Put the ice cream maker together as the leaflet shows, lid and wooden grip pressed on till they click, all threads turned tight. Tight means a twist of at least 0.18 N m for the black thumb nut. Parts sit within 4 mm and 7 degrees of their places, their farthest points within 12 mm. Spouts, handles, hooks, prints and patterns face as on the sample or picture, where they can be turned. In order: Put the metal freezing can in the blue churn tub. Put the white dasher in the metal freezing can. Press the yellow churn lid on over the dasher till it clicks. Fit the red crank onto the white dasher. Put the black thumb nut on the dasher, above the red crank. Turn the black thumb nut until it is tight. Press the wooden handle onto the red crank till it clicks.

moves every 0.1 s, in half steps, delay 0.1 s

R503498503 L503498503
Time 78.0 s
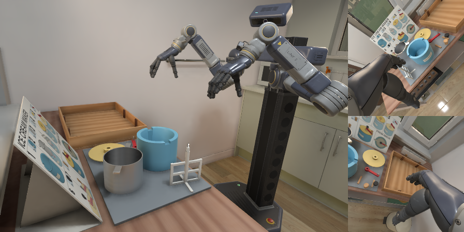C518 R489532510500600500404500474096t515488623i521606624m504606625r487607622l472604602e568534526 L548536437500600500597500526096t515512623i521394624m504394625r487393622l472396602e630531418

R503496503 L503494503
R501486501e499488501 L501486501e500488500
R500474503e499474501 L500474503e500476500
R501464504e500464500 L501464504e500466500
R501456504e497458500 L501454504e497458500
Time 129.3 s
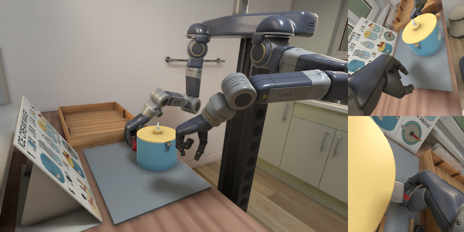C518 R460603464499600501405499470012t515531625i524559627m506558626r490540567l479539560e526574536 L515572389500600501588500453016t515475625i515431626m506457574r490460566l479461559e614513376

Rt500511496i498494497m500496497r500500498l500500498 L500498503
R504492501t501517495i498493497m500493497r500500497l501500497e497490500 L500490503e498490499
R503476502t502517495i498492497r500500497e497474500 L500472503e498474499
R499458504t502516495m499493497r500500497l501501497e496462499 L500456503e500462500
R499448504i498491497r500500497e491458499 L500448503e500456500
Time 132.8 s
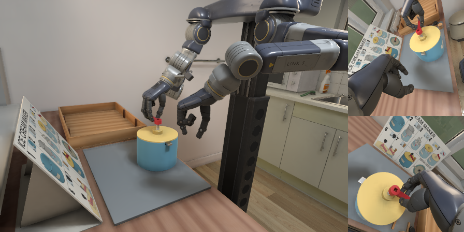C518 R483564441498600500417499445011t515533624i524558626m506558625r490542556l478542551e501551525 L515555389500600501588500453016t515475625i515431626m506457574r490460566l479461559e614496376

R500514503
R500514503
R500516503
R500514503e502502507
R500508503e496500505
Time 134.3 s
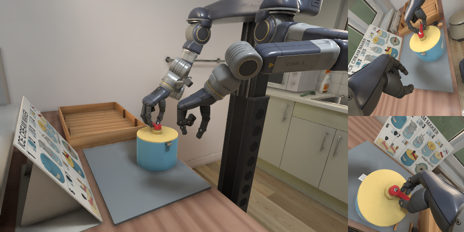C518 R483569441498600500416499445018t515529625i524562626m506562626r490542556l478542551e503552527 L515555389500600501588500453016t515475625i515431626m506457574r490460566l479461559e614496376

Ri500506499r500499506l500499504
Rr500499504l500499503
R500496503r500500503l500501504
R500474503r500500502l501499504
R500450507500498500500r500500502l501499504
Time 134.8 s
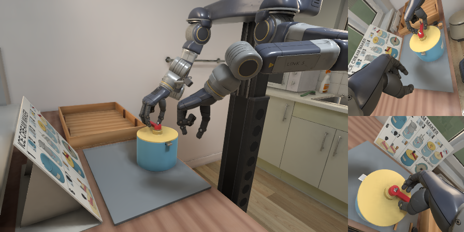C518 R483568441498600500416499445030t515524625i524569626m506569626r490540562l478540556e503552527 L515555389500600501588500453016t515475625i515431626m506457574r490460566l479461559e614496376

R492446534500488500500r500500502
R484458563500476500500t500496500i500504500m500504500r500500502
R476484587501470498500t500493500i500507500m500507500r500500502
R475506596501468498500t500494500i500506500
R475516596500468500500
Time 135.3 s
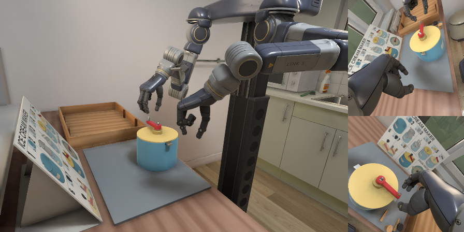C518 R479559455499600500428499431039t515520625i524574626m506574626r490540565l479539559e508554533 L515555389500600501588500453016t515475625i515431626m506457574r490460566l479461559e614496376

R472522593500468500500
R472534589500468500500
R474548583502468501500
R479566569502468501500
R486582554502468501500
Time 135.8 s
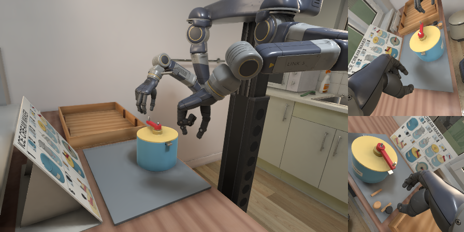C518 R472568478499600499451499413043t515518625i524576626m506576626r490540566l479539559e542555531 L515555389500600501588500453016t515475625i515431626m506457574r490460566l479461559e614496376

R492592531502468501500
R497592515503468500500
R500578507501474498500
R499558504500482500500
R500530503
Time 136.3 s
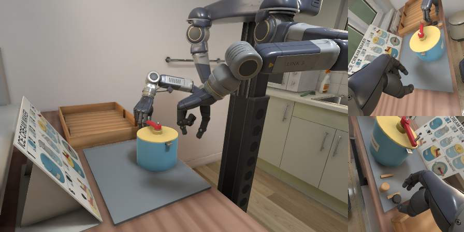C518 R470591484501600500475500403043t515518625i524576626m506576626r490540566l479539559e546554528 L515555389500600501588500453016t515475625i515431626m506457574r490460566l479461559e614496376

R502508501
R503500502500498500500
hold
hold
R498518503
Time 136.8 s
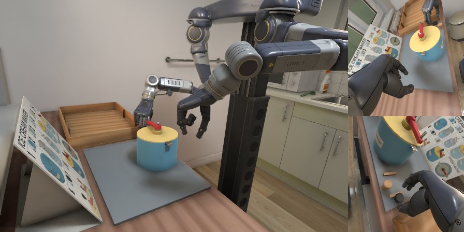C518 R471593484500600500478500402043t515518625i524576626m506576626r490540566l479539559e546554528 L515555389500600501588500453016t515475625i515431626m506457574r490460566l479461559e614496376

R498536503502502501500e507496490
R499534504
R500522503499500502500t500506500i500495500m500495500
R500510503t500513500i500488500m500487500
R500504503t500513500i500487500m500487500
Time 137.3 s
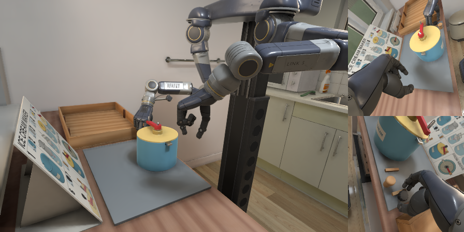C518 R470600484500600500478500403038t515521625i524573626m506574626r490540566l479539559e547554527 L515555389500600501588500453016t515475625i515431626m506457574r490460566l479461559e614496376

R500502503t500503500i500496500m500497500
Rt500506498i499498499m500498498l500500499
Rt501513496i499496498m500495497r500500497l500500498
Rt502517495i499493498m500492497l501500497
R502500501i499492498r500500497
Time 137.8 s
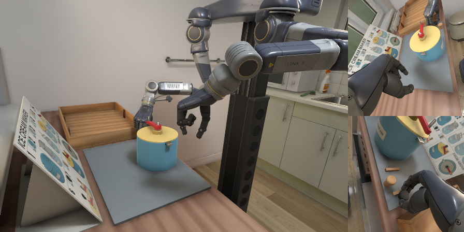C518 R470601485500600500478500403023t515529624i524566625m506567625r490540564l479539558e547554526 L515555389500600501588500453016t515475625i515431626m506457574r490460566l479461559e614496376

Ri499491498m499491497r500500497l501501497
Rr500500497
Rt501516495i499492498l500500498
R500492503r500501497l500500498
R500480503
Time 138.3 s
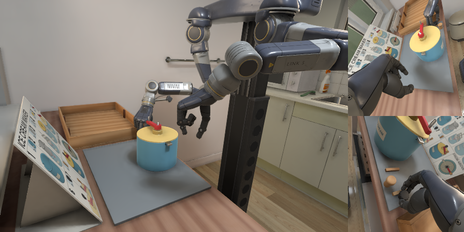C518 R470601484500600500478500403021t515529624i524565625m506566625r490540560l479539554e547554526 L515555389500600501588500453016t515475625i515431626m506457574r490460566l479461559e614496376

R500458503
R500434503r500501498l500501498
R500414500
R501402498
R505398489r499501499l500501499
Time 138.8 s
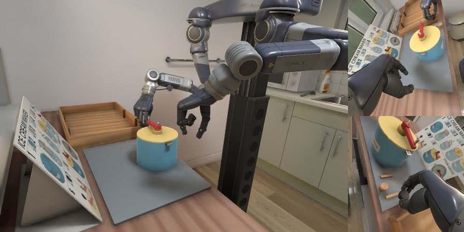C518 R470584484499600500478500403021t515529624i524565625m506566625r490541557l478540552e545554528 L515555389500600501588500453016t515475625i515431626m506457574r490460566l479461559e614496376

R510402475
R517414456
R524430436
R530448421
R535464412e405492515
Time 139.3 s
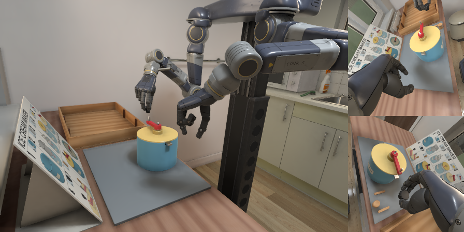C518 R475561472499600501478500402021t515529624i524565625m506566625r490542556l478541551e527556536 L515555389500600500588500453016t515475625i515431626m506457574r490460566l479461559e614496376

R535472407e400486499
R534474409e401478480
R535478407
R535486407
R532500419
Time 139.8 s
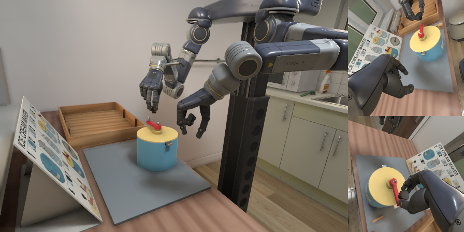C518 R484554446499600501478501402021t515529624i524565625m506566625r490542556l478541551e501552533 L515555389500600500588500453016t515475625i515431626m506457574r490460566l479461559e614496376

R521518444
R511522471
R506512492
hold
R499500504
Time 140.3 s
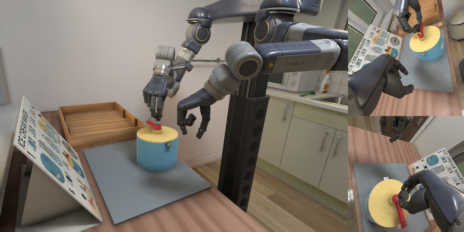C518 R488557435500600500478500402021t515529624i524565625m506566625r490542556l478541551e495549525 L515555389500600501588500453016t515475625i515431626m506457574r490460566l479461559e614496376

hold
hold
R498504503500500497500
R496510505498500496500
R498512506
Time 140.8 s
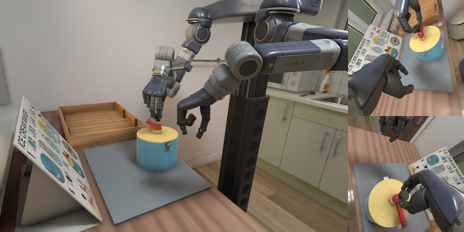C518 R488558435501600500478500403021t515529624i524565625m506566625r490542556l478541551e496549526 L515555389500600501588500453016t515475625i515431626m506457574r490460566l479461559e614496376

R502512504498500499500
R500512503
R500510503
R500506503
hold
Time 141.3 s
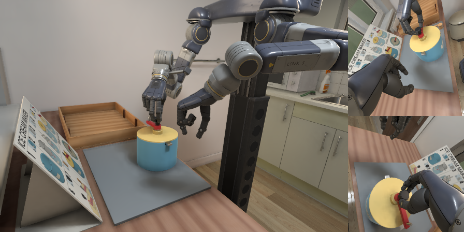C518 R488561435502600499478499403021t515529624i524565625m506566625r490542556l478541551e499550528 L515555389500600501588500453016t515475625i515431626m506457574r490460566l479461559e614496376

hold
R500500503t501508498i499496499m500496499
Rt500499500i500499500m500499500
Rt500499500i500502500m500501500
Rt500498500i500503500m500503500
Rt500497500i500504500m500504500
Rt500492500i500508500m500508500r500499502l500499501
R500498503r501497503l501497503
Rr500499506l501498505
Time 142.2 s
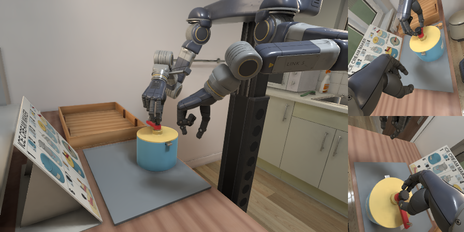C518 R488562435502600499478499403032t514524624i524570625m506571625r490542556l478541551e499551528 L515555389500600501588500453016t515475625i515431626m506457574r490460566l479461559e614496376

hold
Rr500500504
Rr500500502l500501503 Lt500504501i500495501m499500505
Rr500500502 Lt499515502i500483502m499496521
Rr500500502l500500502 Lt500528500i503473500m498475542
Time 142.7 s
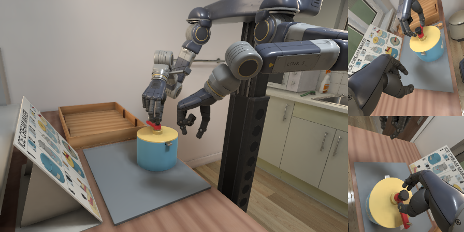C518 R488561435502600499478499403041t514519624i524575625m506575625r490540563l479539557e499550528 L515555389500600501588500453017t515476625i515430626m506457575r490460566l479461559e614496376

Rr500500502l500500501 Lt500532497i507471497m498451544
Rr500500502 Li508479497m501443529
Rl501500501 Lt500513497m502463509
Lt500505499m502480500
hold
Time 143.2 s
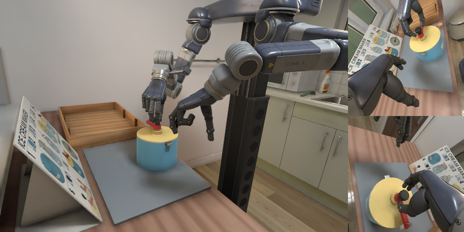C518 R488561435502600499478499403041t514519624i524575625m506575625r490540566l478540559e499550528 L515555389500600501588500453096t515511623i523394624m505401626r490460566l479461559e614496376

Lm500496500
R500498503 L499498504t500493502i500503501m500504501
R500482503 L491496519498488499500t500488502i500511501m500513501
R500460503498502499500 L480494537497474500500t500489501i500512500m500512500
R495458511494508491500 L472492549499466502500t500489500i500509500m500511500
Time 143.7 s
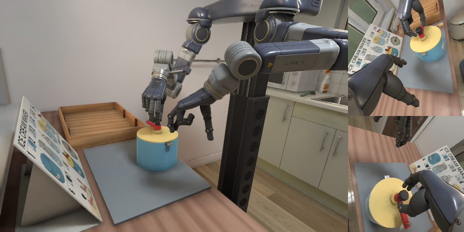C518 R488560435502600499478499403041t514519624i524575625m506575625r490540566l479539559e498550527 L515555390500600500590500456092t515507624i523400626m506399626r490460566l479461559e613495375

R487470521489518482500t501502500i500497500m500498500 L471490553500464500500t500491499i500509499m500511499
R483486527485524477500i500498500m500499500 L470490555500464500500t500489500i500511500m500512500
R479498532483524475500t501507499i499496499m500496499r500500498l500500499 L470490555500462500500t500487500i500511500m500512500
R478504534482524477500t500503500i500497500m500496500r500500499l500499500 L471490553500462500500t500488500i500511500m500510500
R480508535482524477500t500504500i500497500m500497500 L470490552500462500500t500496500i500501500m500501500r500500499
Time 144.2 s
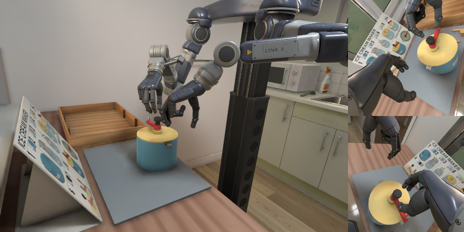C518 R485554440517598487462494408037t515521624i524572625m506574625r490540566l479539559e503552530 L507553403501600500599499488057t515490624i523418626m506418625r490460566l479461559e605492371

R481510533483524475500t500499501i500500501m500500501r500500501l500500501 L470490552500462500500t500501500i500501500m500501500r500499500e424536492
R479512532485524477500t500503500i500499500m500499500 L470490552499462502500t500502500i500501500m500501500r500499500e412536498
R479514532485524477500t500499500i500501500 L470490552499462502500t500496500i500505500m500504500r500500499l500499500e403536504
R481514533484524478500i500500499 L470492552500462500500i500504500r500501500e396532511
R482516531484524478500i500501500 L470492552500462500500t500495500e390526519
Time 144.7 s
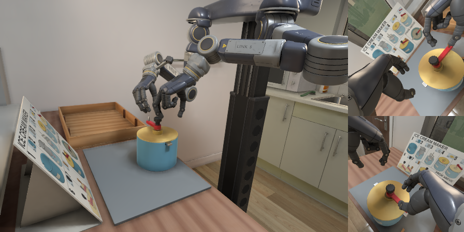C518 R479556447532588466440492420030t515525624i524570625m506570625r490540566l479539560e521556535 L498550417500600500597500523047t515485624i523423626m506423625r490459566l479461559e583501371

R483518530483524475500 L472494552500462500500t500499500r500500501l500500501e388522528
R483520530483524475500 L472500552500462500500e390522539
R484522528485524477500i500499500 L471504550500462500500e396520548
R489528522485522477500 L475516544500466500500
R494530515485522479500 L484528533497470500500
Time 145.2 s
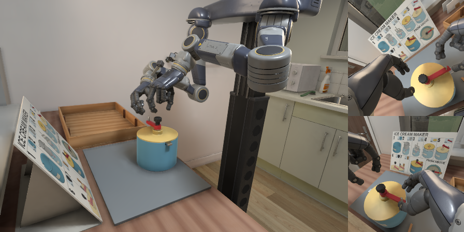C518 R475561454540573445422496437032t515523624i524571625m506570625r490540566l479539560e536556534 L490550430501600500583499555041t515481625i523425626m506425625r490460566l478461560e554508379

R499522509489514487500 L493522520499480502500
R502508504496506495500 L500508507500492500500
R502500501
hold
hold
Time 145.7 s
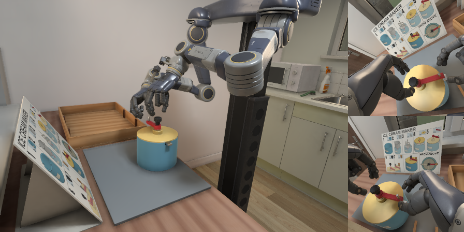C518 R473565456541564435416500446032t515523624i524570625m506570625r490540566l479539560e543555532 L487554435501600500574500567041t515481625i523425626m506425625r490460566l478461560e545512386

hold
hold
R503498500
hold
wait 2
R508510496 L503506502
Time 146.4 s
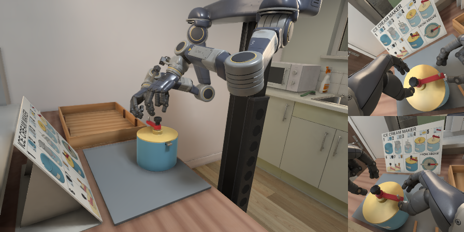C518 R474565456541564436416500446032t515523624i524570625m506570625r490540566l479539560e543555532 L487554435501600500574500567041t515481625i523425626m506425625r490460566l478461560e546512386

R513518489 L505512504
R514520488 L506516502502500501500
R512518487 L504516501
R512514487499500502500 L502516501
R511510488t500503500i500496500m501496500 L502516501
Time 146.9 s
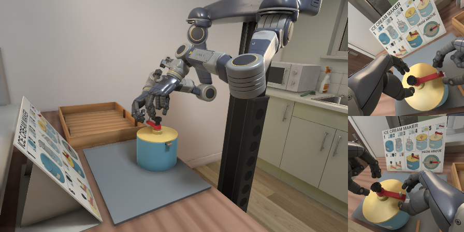C518 R476569453541564436416500446032t515523624i524570625m506570625r490540566l479539560e545554532 L488557435500600500574500567041t515481625i523425626m506425625r490460566l478461560e547513386

Rt500504500i500495500 L502512501
R504502498i500495500m500495500 L502510501t500496500i500505500m500504500
R502502501t500503500i500495500m500495500 L502506501t500488500i500511500m500511500
R502502501t500503500i500495500m500495500 L502504501t500495499i500503499m500502499r500500499l501500499
Rt500503500i500495500m500495500 Lt500498500i500503500m500502500r500500499l501500500
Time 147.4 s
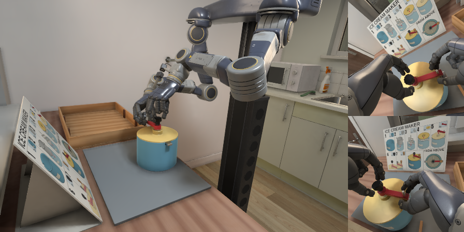C518 R477571451541564435416500446022t515527624i524564625m506564625r490540566l479539560e547554532 L488561435500600500574500567033t515478625i523430626m506429625r490460566l478461560e548515386

Rt500503500i500495500m500495500 L502502501t500498500i500502500m500502500
Rt500504500i500495500m500495500 Lt500494499i500505499m500505499l500500499
Ri500495500m500495500 Lt501489497i500507498m500506498r500500497l500500497
Rt499500500i500499500m500499500 Lt501486496i499507498m500506498
Rt500506499i499497499m500498499r500500499l500500499 Lr500500497l501500497
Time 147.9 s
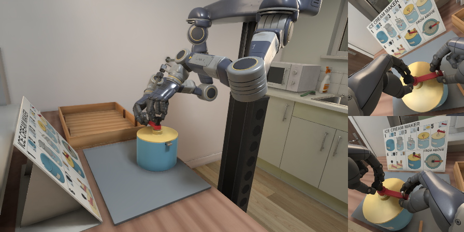C518 R477571451541564435416500446013t516530625i524558626m507558626r490540566l479539560e547554532 L488561435500600500574500567023t515472624i524434625m506435624r490460565l479461558e548515386

Rt501512497i499495498m499496498r500500497l500500497 Li499507498r500500497l501499498
Rt501515495i498493497m499494496l501500497 Lt501493499i499505499m500502500l501499498e510524510
Rr500500497 Lr500500497l500500498e524554522
Rt501515496i498491497m500492497r500500497l501501497 L503498502l500500498e529568531
Lt502491498i499507499m500504499r500499497l500500498e530566537
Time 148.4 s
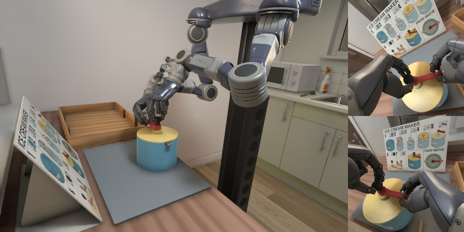C518 R477571451541564435416500446011t515532624i523558625m506557625r490540563l479539557e547554532 L488561435500600501574499567022t515472624i523434625m506435625r490460560l479460555e550521388

Rr500500497 Le529562541
Rr500500497l500500498 Ll500499498e529558546
Lt501490498r499499498e526556549
Le527550552
Rt501515495r500501498l500501498 Le523540546
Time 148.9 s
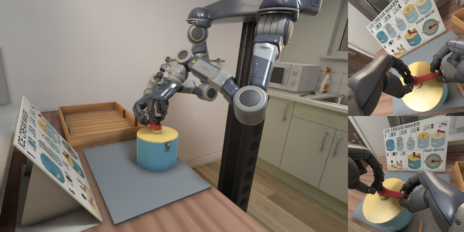C518 R477571451541564435416500446011t515531625i523557626m507557626r490540559l479540553e547554532 L488561435500600501574499567022t515472624i523435626m506436625r490459557l479459552e558537400

Lr500498499l500499499
L502500501
Rr499501499l500501499
hold
hold
Ri499492497r500502499 L502500501500522500500
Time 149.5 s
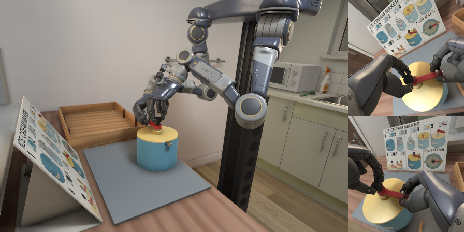C518 R477571451541564435416500446011t515532624i523557626m507557626r490541556l478542551e547554532 L488561435500600500574500567022t515472624i523435626m506436625r490457556l478458551e561542406

L502500501500550500500
L502500501500578500500
L502500501500600500500t501489497e563476444
L502502504500610500500m500504498
L502502504500610500500t501487496i499508497m500505498
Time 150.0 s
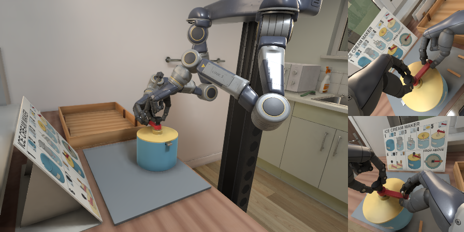C518 R477571451541564435416500446010t515531624i524557625m507557626r490543556l478542551e547554532 L488561435501600500600499509022t515472624i523435626m506436625r490457556l478458551e572540398

L502502504501608498500t501485496i499509497
L502502504503608500500t502483495i499510497m500507498
L502500504502606501500t502481494m500507497
L504500505502606501500i499510497
L504500505501608498500m500507497
